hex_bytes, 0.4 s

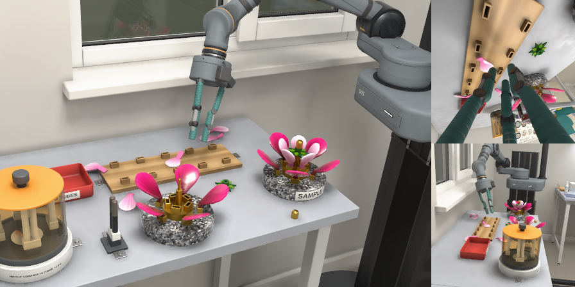R 0 655 1267, -14 88 -46, 99 15 -2, 27. Base. Camera 746, 3 47 88, 100 -7 0

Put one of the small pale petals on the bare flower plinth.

9DE6B18C789C7CA723C9A800800800
